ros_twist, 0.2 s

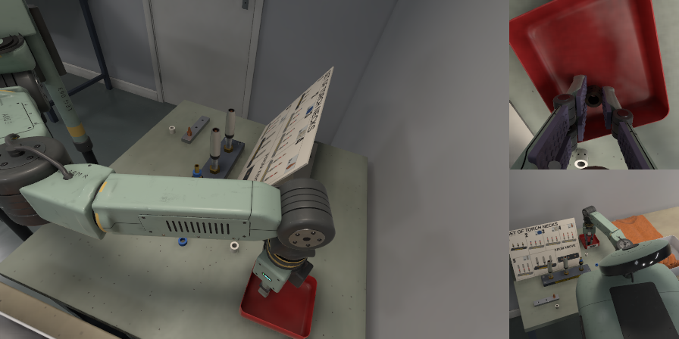R 895 11 27, 0 0 -100, -16 -99 0, 16. Base. Camera 899 -192 526, -26 65 -71, 86 49 14

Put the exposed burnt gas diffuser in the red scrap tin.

twist: {linear: {x: 0.001, y: 0.001, z: -0.014}, angular: {x: 0.00, y: 0.00, z: 0.00}}
gripper: {position: 0.012}
cmd_vel: {linear: {x: 0.000, y: 0.000}, angular: {z: 0.00}}
